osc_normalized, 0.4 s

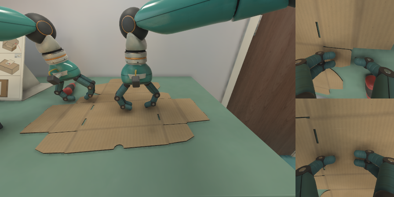R 528 -19 9, -1 0 -100, 1 100 0, 40, tips 0 -29 130, 12 28 130, -12 28 130. L 620 197 8, 12 -17 -98, 4 99 -16, 40, tips 0 29 129, 12 -28 130, -12 -28 130. Base. Head -7 28. Camera 194 -11 221, 88 -10 -47, -12 -99 0

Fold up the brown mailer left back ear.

[-0.007, 0.008, -0.047, 0.000, 0.000, -0.007, 0.36, 0.000, 0.000, 0.000, 0.000, 0.000, 0.000, 0.000, 0.000, 0.000, -0.004, -0.007, -0.037, 0.000, 0.000, 0.000, 0.36, 0.000, 0.000, 0.000, 0.000, 0.000, 0.000, 0.000, 0.000, 0.000, 0.000, 0.000, 0.000, 0.000, 0.000]
